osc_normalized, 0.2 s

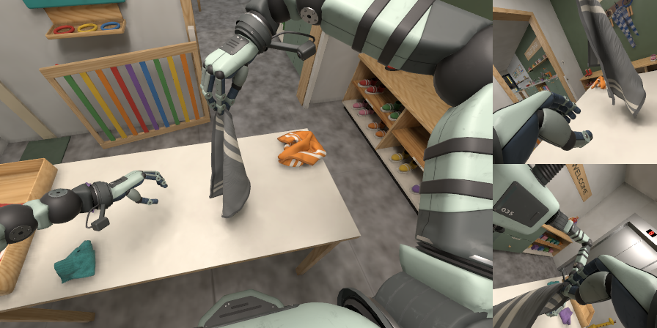R 446 -35 427, -18 29 -94, -49 80 34, 0, tips 15 30 105, 18 43 106, 2 40 106, -10 38 102. L 453 157 166, -4 -55 -83, -76 56 -33, 33, tips 13 -17 104, 18 -62 105, 3 -62 105, -10 -63 102. Base. Head -12 54. Camera 126 -14 690, 57 -12 -81, -21 -98 0

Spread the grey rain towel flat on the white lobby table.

[0.000, 0.000, 0.000, 0.000, 0.000, 0.000, 1.00, 0.000, 0.000, 0.000, 0.000, 0.000, 0.000, 0.000, 0.000, 0.000, 0.000, 0.000, 0.000, -0.014, -0.069, -0.022, -0.134, 0.092, 0.133, 0.18, 0.000, 0.000, 0.000, 0.000, 0.000, 0.000, 0.000, 0.000, 0.000, 0.000, 0.000, 0.000, 0.000, 0.000, 0.000, 0.000, 0.000]
